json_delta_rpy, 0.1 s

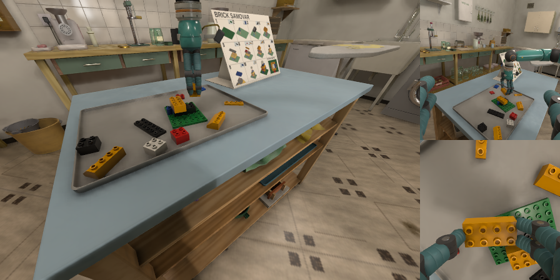R 496 -339 854, 0 -2 -100, -76 65 -1, 58, tips 0 -37 145, 12 37 146, -12 37 146. L 378 175 1135, 46 -89 -7, -89 -46 5, 126, tips 0 75 145, 12 -74 147, -12 -74 147. Base. Head -46 38. Camera 163 -62 981, 55 -57 -61, -72 -70 0

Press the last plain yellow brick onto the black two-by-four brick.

{"right": {"position": {"x": -6.3, "y": 12.7, "z": 3.9}, "rotation": {"roll": 0.2, "pitch": 0.1, "yaw": 5.3}, "grip": 0.34}}
